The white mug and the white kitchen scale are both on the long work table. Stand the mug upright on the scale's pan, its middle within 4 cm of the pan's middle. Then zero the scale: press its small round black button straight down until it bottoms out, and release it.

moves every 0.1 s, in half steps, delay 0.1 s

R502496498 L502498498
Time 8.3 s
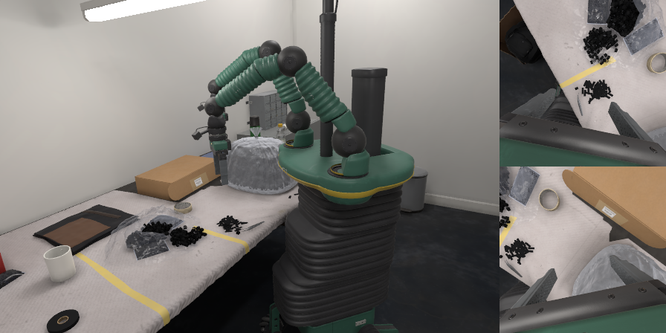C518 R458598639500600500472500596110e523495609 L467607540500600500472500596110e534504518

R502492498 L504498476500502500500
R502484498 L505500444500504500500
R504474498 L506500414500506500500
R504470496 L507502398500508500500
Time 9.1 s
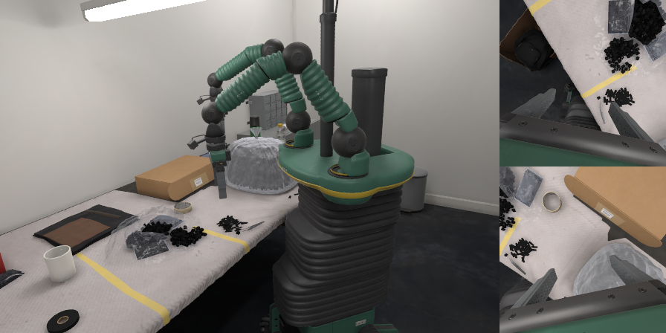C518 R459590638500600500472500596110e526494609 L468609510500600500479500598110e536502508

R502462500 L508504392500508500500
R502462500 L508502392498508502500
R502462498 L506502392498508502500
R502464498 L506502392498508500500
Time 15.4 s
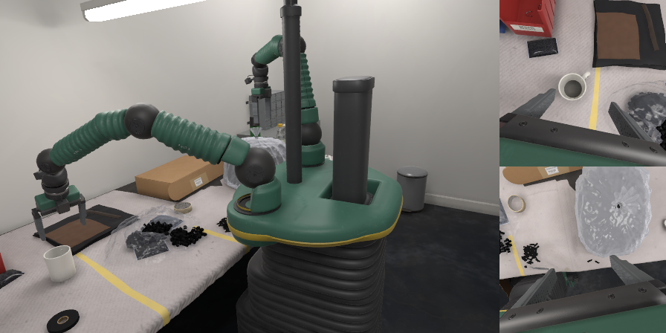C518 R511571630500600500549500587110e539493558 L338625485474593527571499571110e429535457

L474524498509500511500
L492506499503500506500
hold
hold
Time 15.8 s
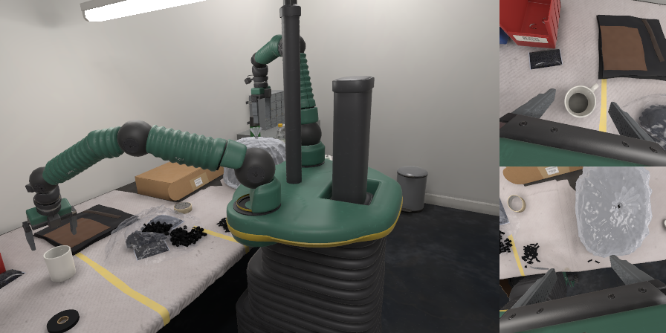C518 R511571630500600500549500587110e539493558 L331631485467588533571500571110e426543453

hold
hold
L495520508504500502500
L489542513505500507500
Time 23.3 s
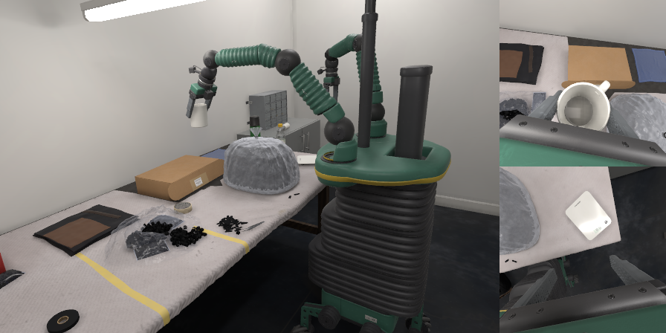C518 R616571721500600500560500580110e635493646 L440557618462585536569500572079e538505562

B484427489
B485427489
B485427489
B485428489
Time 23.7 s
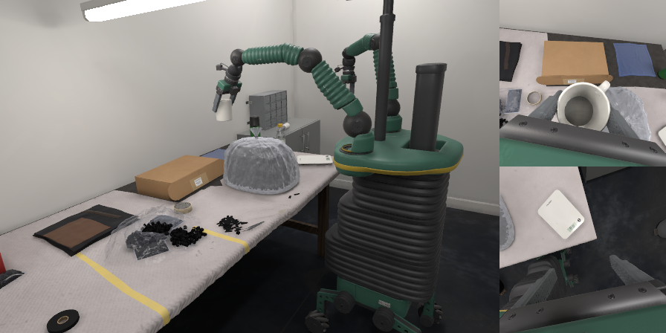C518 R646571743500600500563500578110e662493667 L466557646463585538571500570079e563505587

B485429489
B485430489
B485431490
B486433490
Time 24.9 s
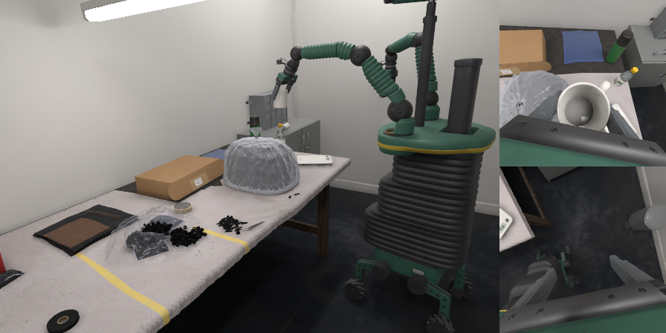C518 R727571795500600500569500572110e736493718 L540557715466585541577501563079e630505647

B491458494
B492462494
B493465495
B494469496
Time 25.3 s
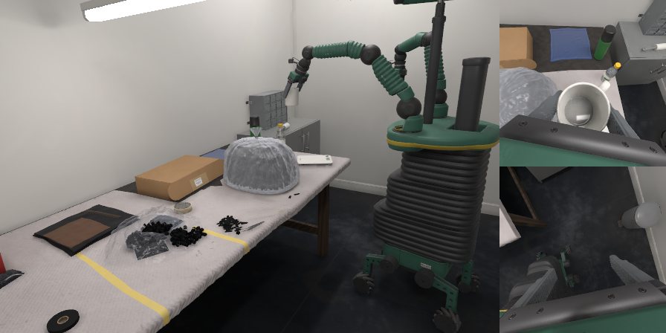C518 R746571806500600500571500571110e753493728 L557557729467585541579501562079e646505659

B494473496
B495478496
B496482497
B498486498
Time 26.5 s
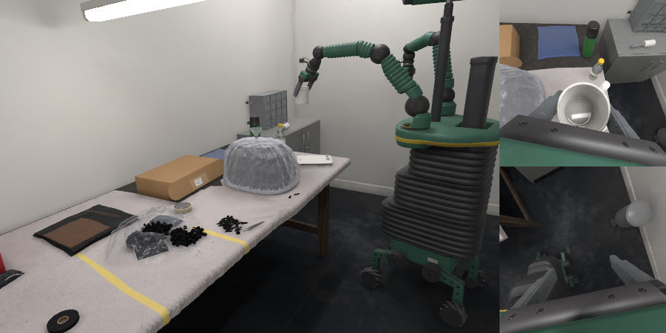C518 R762571815500600500572500569110e769493737 L574561743468585542580500560079e662505671

L547582540
L541592536
L535598529
L528600521
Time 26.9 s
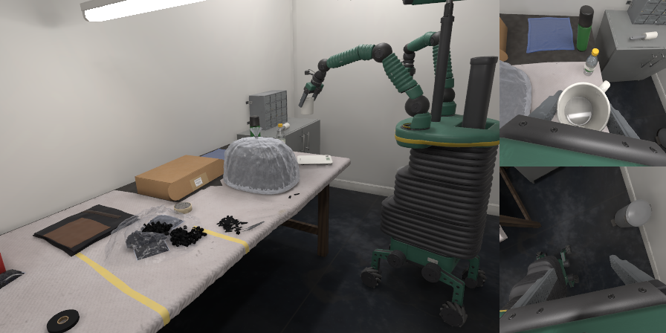C518 R763571815500600500572500569110e769493737 L582578751467585542580501560079e664504674

L521602514
L513606507
L506606501
L502606496
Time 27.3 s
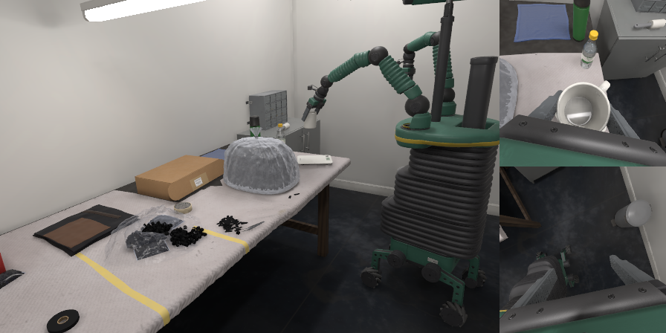C518 R763571815500600500572500569110e769493737 L586600755468585542580501560079e660509678

L500606496
L500608496500500498500
L500606496
L500602496
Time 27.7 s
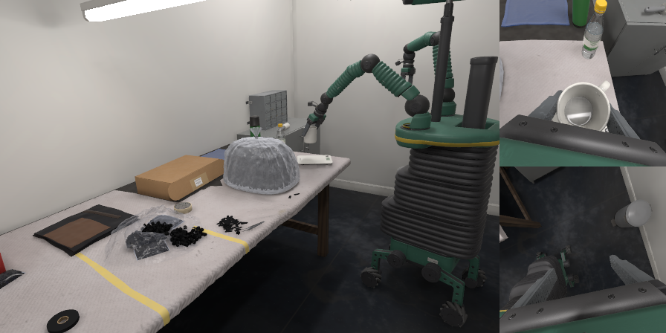C518 R763571815500600500572500569110e769493737 L586624755468585542580500560079e652518683

L500596496
L500578496
L500554496
L500530496
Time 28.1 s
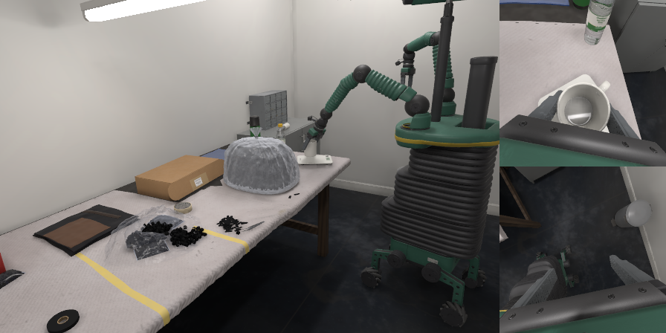C518 R763571815500600500572500569110e769493737 L586645755469585542580500560079e645530687

L500514496
L500502498
hold
hold
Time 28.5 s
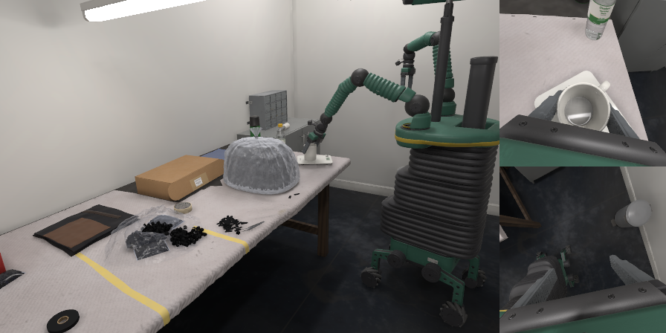C518 R763571815500600500572500569110e769493737 L586650755468585542580500560079e643533687

hold
L500496498500500500500
hold
hold
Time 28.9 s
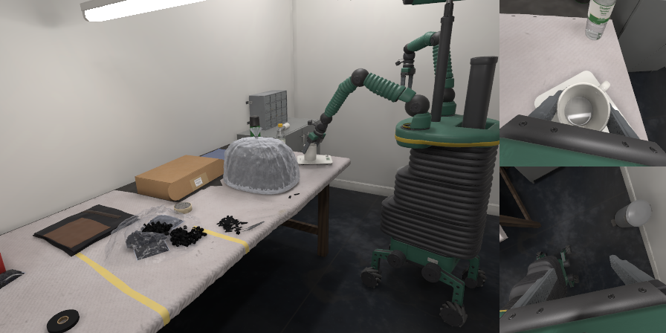C518 R763571815500600500572500569110e769493737 L586650755468585542580499560079e643533687

hold
hold
hold
hold
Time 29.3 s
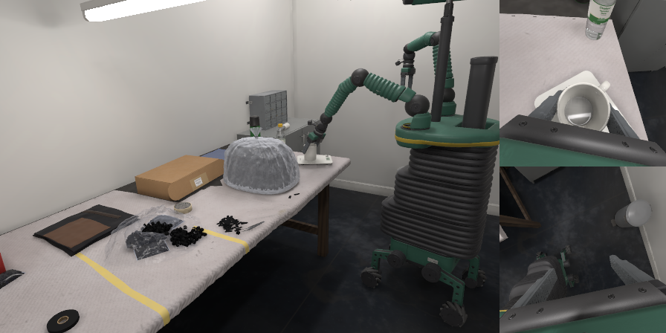C518 R763571815500600500572500569110e769493737 L586650755469585542580499560079e643533687

hold
L500496498500500500521
hold
hold
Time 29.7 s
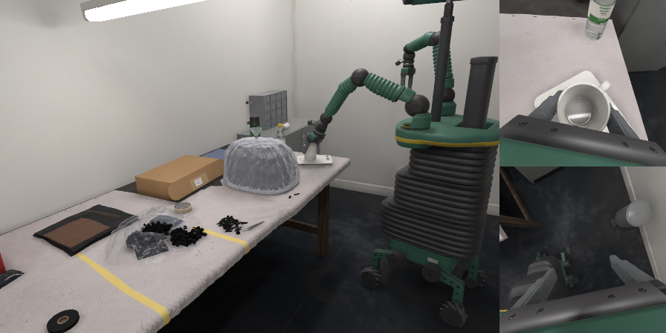C518 R763571815500600500572500569110e769493737 L586650755469585542580500560083e643533687

L502498498
L502492498
L502466496494500497500
L504438496489500493500
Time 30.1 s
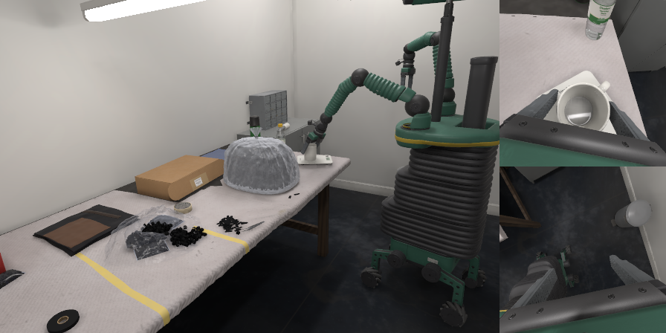C518 R763571815500600500572500569110e769493737 L586649755469585542580500560100e643533687

L510418497483500486500
L524420500479500484478
L559444511477500484500
L594474525477500484460
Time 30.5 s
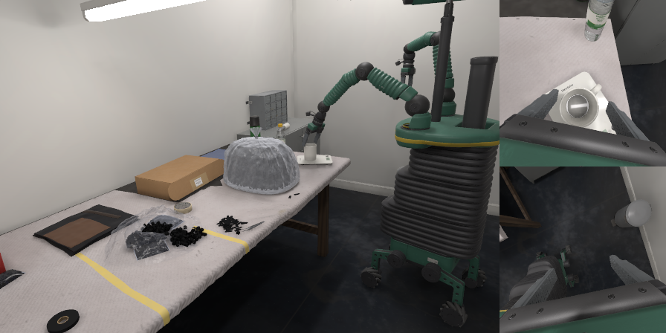C518 R763571815500600500572500569110e769493737 L589635755476591533580500560092e650525690

L612498530477500484472
L610516528477500484460
L591548520478500482469
L567576514478500482463
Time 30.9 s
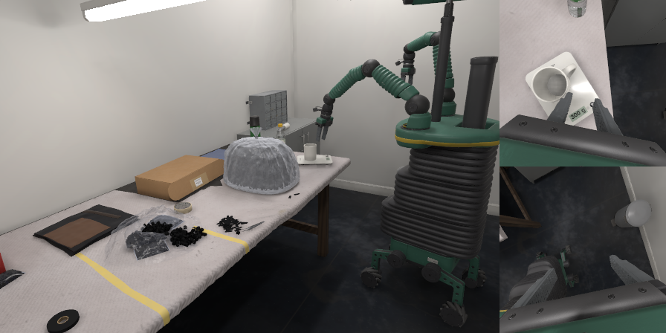C518 R763571815500600500572500569110e769493737 L609634761487598518580500560037e661524699

L538596505479500484500
L516598497483500488500
L505580492491500491500
L503552494496500496500
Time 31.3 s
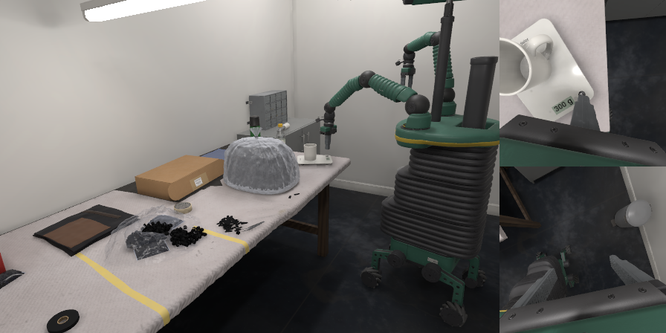C518 R763571815500600500572500569110e769493737 L619653763498600502580501560000e660540709

L500522496498500498500
L500504498
L500498498
hold
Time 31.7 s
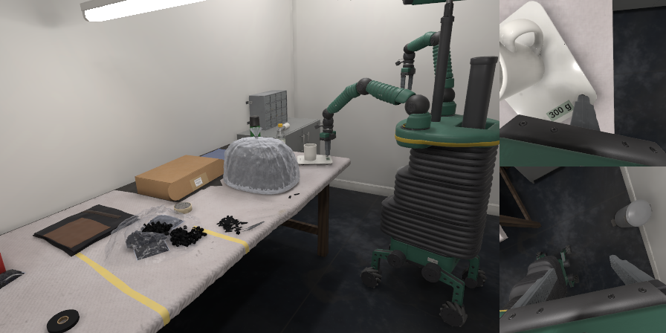C518 R763571815500600500572500569110e769493737 L619660762500600499580500560000e658548711

L500498498
L500500498
L500504498
L500506498
L500508498
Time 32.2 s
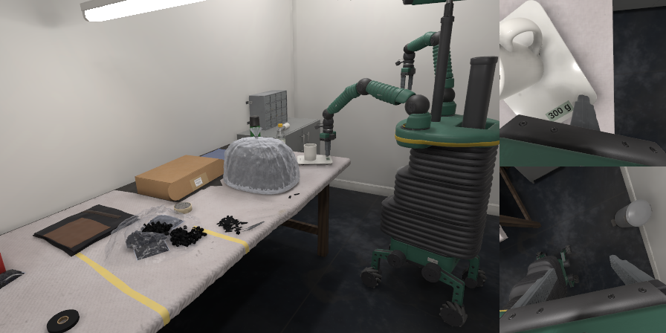C518 R763571815500600500572500569110e769493737 L619661762500600500580500560000e658548711

L500508498
L500508498
L500512498
L498498500
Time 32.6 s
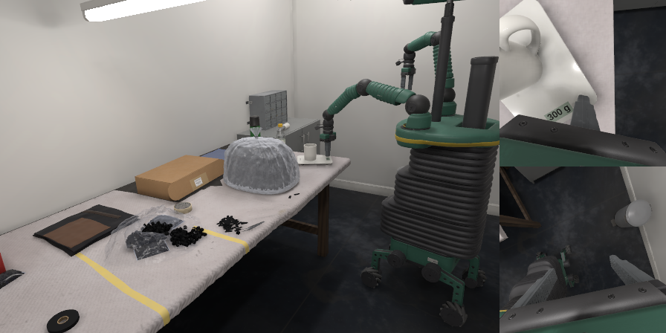C518 R763571815500600500572500569110e769493737 L619662762500600500580500560000e658549711

L498498498
L500500498
hold
hold
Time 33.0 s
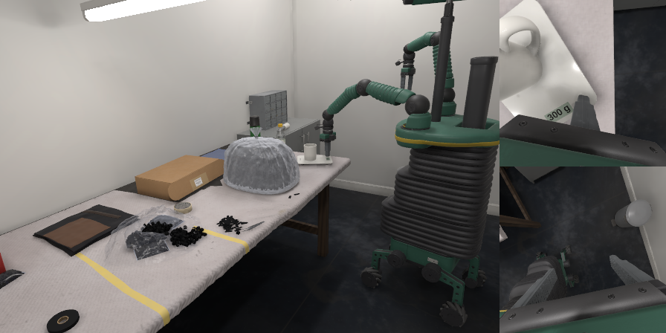C518 R763571815500600500572500569110e769493737 L619662762500600500580500560000e658549711

hold
L500498496
L500482496
L500466496
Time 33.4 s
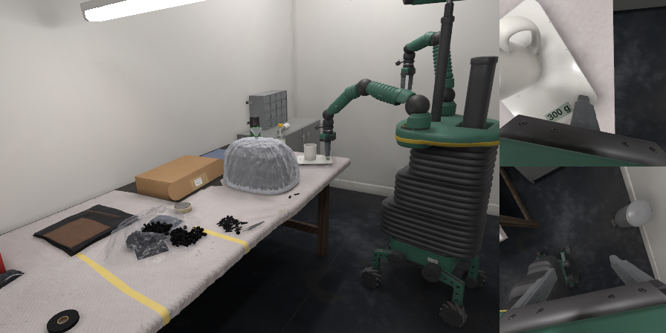C518 R763571815500600500572500569110e769493737 L619662762500600500580500560000e658549711

L500470498
L502486496
hold
hold
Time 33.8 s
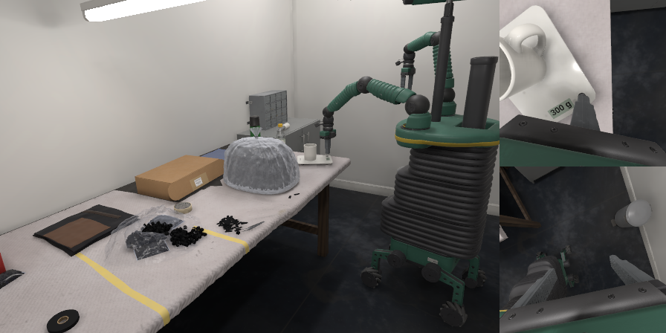C518 R763571815500600500572500569110e769493737 L619657762500600500580500560000e658545710

hold
hold
L498496496
hold
hold
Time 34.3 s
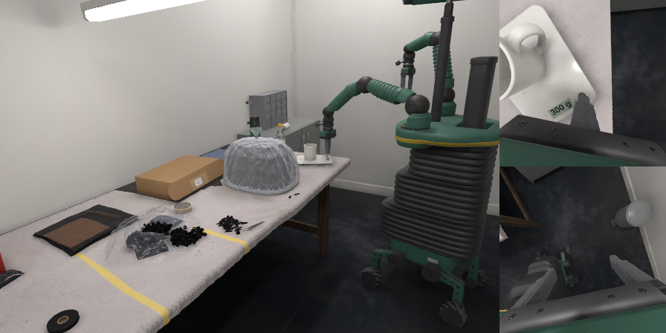C518 R763571815500600500572500569110e769493737 L619657762500600500580500560000e658545710

hold
L500464498
L500428498500500500510
L506402499
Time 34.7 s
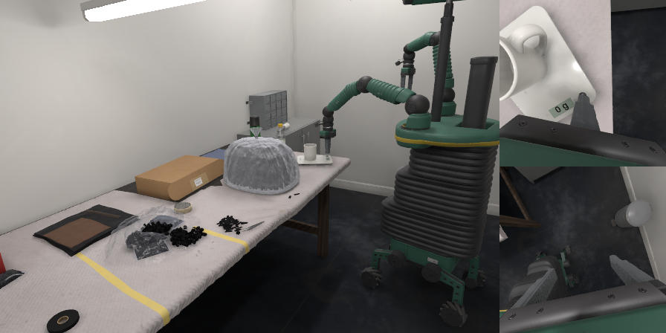C518 R763571815500600500572500569110e769493737 L619655762500600500580500560000e659544710

L512392499500500500540
L516388503500500500540
L520394504500500500540
L522408504500500500540
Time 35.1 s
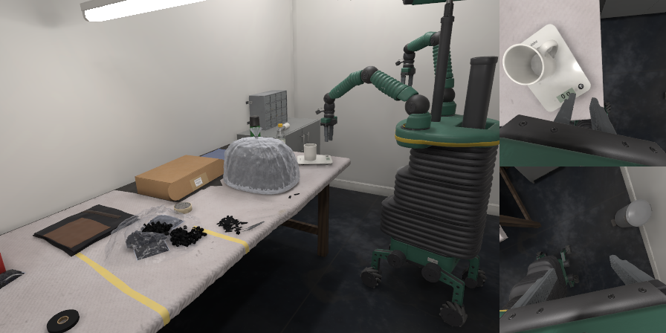C518 R763571815500600500572500569110e769493737 L621631763500600500580500560045e664528705

L522428504500500498540
L514458501498500498540
L506484501498500500529
L500498498500500500500
